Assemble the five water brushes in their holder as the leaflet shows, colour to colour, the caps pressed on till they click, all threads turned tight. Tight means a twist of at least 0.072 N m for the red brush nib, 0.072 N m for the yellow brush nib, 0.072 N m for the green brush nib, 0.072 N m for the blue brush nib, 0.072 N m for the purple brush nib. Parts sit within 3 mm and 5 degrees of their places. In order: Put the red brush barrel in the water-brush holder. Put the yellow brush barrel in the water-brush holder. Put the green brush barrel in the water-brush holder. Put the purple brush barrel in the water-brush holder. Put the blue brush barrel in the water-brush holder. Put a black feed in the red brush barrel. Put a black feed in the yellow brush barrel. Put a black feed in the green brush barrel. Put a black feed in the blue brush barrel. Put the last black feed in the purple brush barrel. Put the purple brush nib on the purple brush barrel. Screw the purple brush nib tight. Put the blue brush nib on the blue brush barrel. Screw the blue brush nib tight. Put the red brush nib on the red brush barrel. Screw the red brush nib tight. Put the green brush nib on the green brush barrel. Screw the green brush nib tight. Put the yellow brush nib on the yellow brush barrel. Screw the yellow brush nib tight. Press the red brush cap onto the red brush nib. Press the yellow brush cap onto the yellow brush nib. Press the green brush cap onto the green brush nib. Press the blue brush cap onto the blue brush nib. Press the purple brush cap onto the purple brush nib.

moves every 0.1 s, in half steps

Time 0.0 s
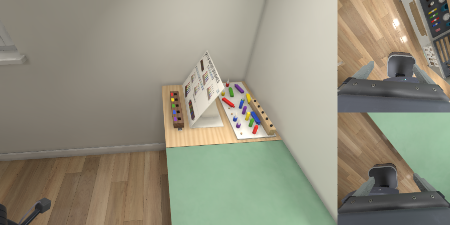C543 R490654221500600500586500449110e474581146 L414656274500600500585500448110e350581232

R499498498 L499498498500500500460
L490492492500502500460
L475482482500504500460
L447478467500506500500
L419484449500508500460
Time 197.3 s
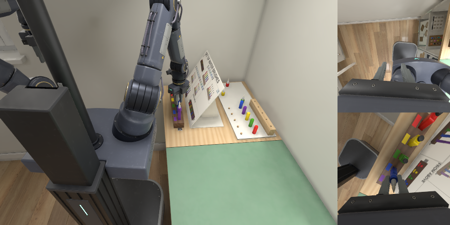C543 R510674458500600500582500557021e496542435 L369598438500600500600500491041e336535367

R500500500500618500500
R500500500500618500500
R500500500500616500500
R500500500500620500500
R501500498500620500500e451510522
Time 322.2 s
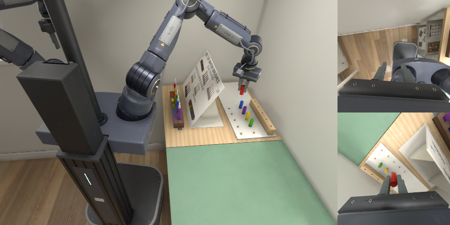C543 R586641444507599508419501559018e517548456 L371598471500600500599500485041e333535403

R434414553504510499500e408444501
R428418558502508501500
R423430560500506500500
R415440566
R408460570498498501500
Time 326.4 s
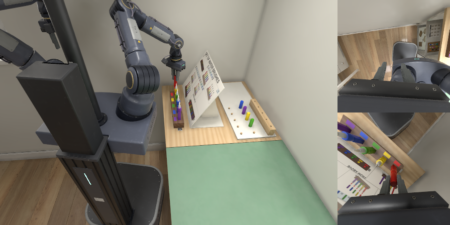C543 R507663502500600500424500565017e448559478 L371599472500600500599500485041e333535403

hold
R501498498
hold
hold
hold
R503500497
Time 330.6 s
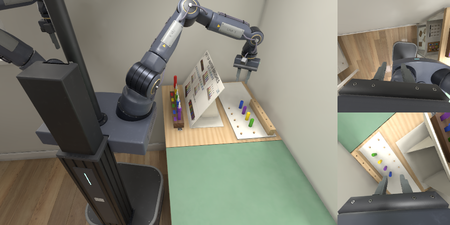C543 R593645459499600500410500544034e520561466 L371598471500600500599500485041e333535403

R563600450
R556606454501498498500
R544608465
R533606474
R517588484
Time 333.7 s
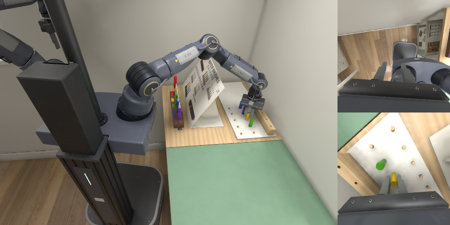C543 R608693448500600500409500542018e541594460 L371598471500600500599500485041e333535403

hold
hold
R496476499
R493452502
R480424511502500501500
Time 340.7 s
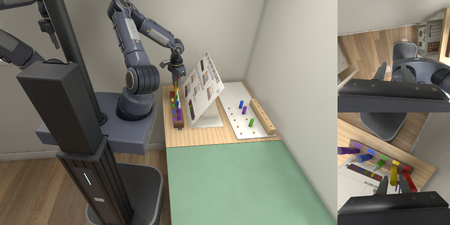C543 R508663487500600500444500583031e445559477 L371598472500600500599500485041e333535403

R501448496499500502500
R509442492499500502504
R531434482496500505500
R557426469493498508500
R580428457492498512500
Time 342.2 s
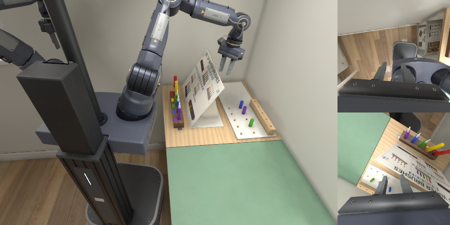C543 R568627456485598488436499577035e502550468 L371598471500600500599500485041e333535403

R602548447517488480500
R594566453514488481500
R587578455510488486500
R579590459509490490500
R572598463506490494500
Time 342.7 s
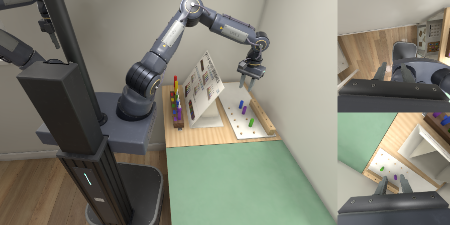C543 R593645443498600499429500570035e523560461 L371598471500600500599500485041e333535403

R564606467504490495500
R556608473501490496500
R546608478501494498500e557588486
R537606482501494498500e548588487
R520588489
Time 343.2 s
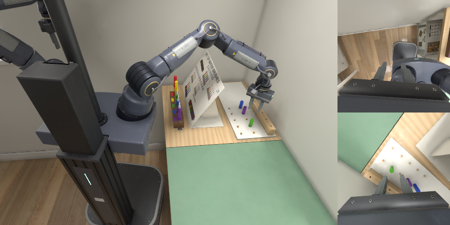C543 R607670436499600500424500565035e540581456 L371598471500600500599500485041e333535403

R508566494
R500536500
R498512499500500500500
hold
hold
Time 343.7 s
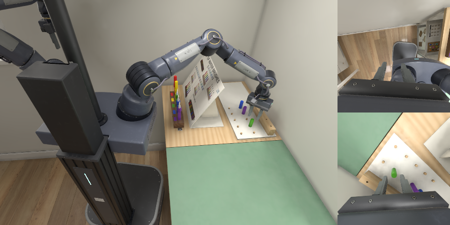C543 R609682435500600500423500564035e542588455 L371598471500600500599500485041e333535403

hold
hold
hold
R496496501
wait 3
R499512498
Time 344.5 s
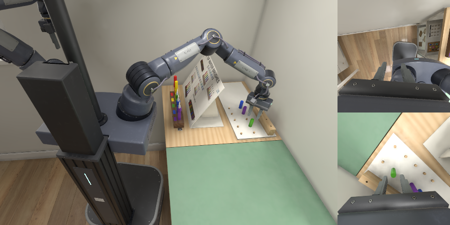C543 R609682436500600500423500564035e542587456 L371598471500600500599500485041e333535403

R499528496
R499538498
R498536499501500498500
R498532499
R499526498500500500465
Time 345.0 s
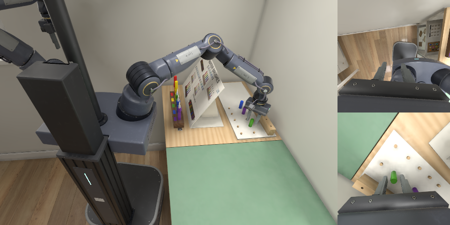C543 R609690435500600500423500564035e544593455 L371598471500600500599500485041e333535403

R498516499
R498506499
hold
hold
hold
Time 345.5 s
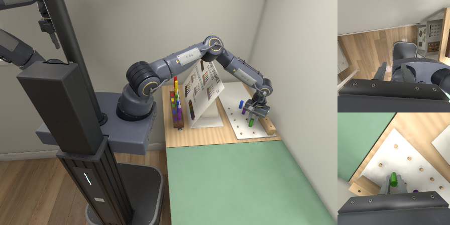C543 R609693435500600500423500564018e544595455 L371598471500600500599500485041e333535403

hold
hold
R499478498
R493456496
R475430486500504500500
R454420478499508502500e469430518
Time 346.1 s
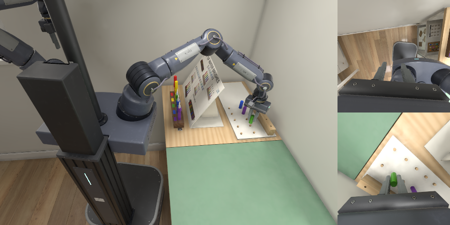C543 R606683433500600500424500565018e542588456 L371598471500600500599500485041e333535403

R437410466497512503500
R424408460497514503500
R417408458497514503500
R412412459496514505500
R407414463496514505500
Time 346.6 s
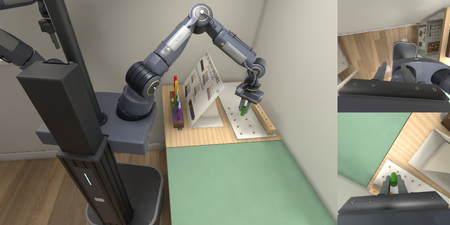C543 R586660423498600497433500574018e529564458 L371598471500600500599500485041e333535403

R404418473496512505500e428424503
R397424488497510503500e416426508
R393432503497508503500e403430508
R393446522499506502500e397440510
R397460538e390456517
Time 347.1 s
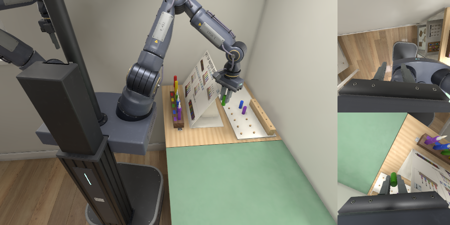C543 R561644423496600496438500579018e506545459 L371598471500600500599500485041e333535403

R399474557501500498500e386470526
R405488572502498499500e384486532
R406496584503496497500e379498532
R409502585503496497500e379506526
R410506590
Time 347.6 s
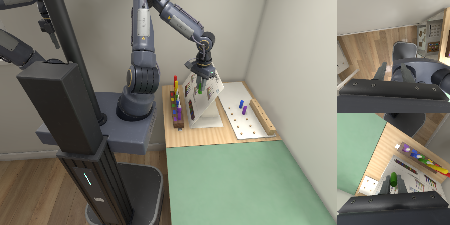C543 R534641444499600498437501577018e474541467 L371598471500600500599500485041e333535403

R413508588502500499500
R414510591502504499500
R419512588502506499500
R427524582502510501500
R441534572502510501500
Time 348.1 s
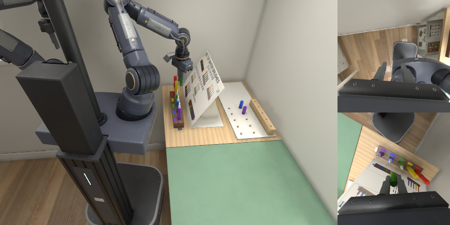C543 R512645467500600499441501581018e445549469 L370598471500600500599500485041e333535403

R462544549502508501500
R480544523
R496528507502502501500
R500510500
hold
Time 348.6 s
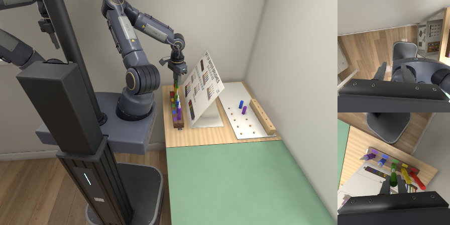C543 R508653473500600500443500582018e441554471 L371598471500600500599500485041e333535403

hold
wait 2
R503500497
R505502497
hold
hold
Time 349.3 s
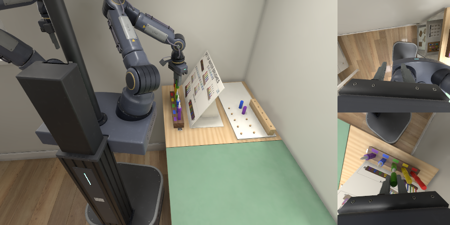C543 R509653473500600500443500582018e442554472 L371598471500600500599500485041e333535403

hold
R499512498
R498524499499500502500
R501532498
R501532498
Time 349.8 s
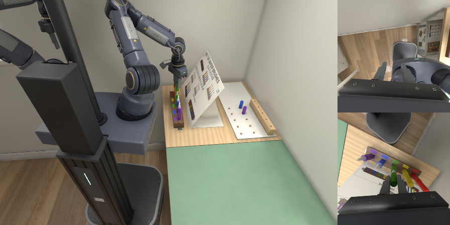C543 R509658473499600500443500582017e444556474 L370598471500600500599500485041e333535403

R501530498
R501524498
R501522498
R501520498
R501518498
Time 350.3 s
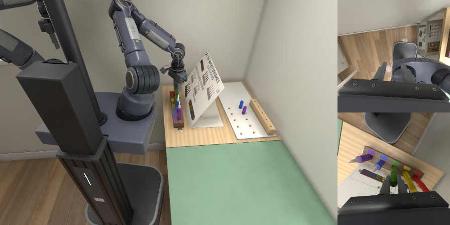C543 R509664473499600500443500582017e447559477 L371598471500600500599500485041e333535403

R501516498
R501516498e503514509
R499520498
hold
hold
R501512498
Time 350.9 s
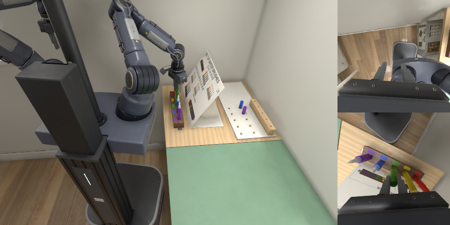C543 R509665473500600500443500582017e447559478 L370599471501600500599499485041e333535403

R501502498
R501492498
R499484498
R499484498
hold
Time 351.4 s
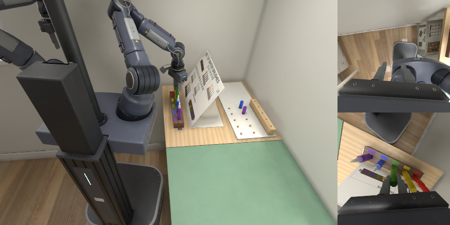C543 R509663473500600500443500582017e446558477 L371598471500600500599500485041e333535403

hold
hold
R501504498
R501510498
R501512498
R501510498499500502513
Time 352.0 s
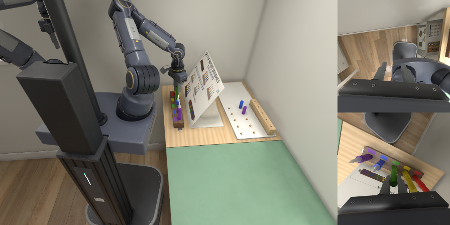C543 R509664473500600500443500582017e447559478 L371598471500600500599500485041e333535403

hold
hold
hold
R501498498
R501480498
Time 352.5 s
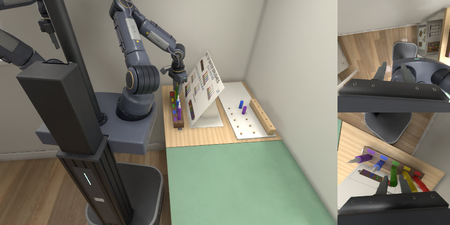C543 R509665473499600499443500582030e447559478 L371598471500600500599500485041e333535403

R501460498
R502448499
R509442498501498498504e482478476
R533428502503490497500e498476479
R559418505503482497500
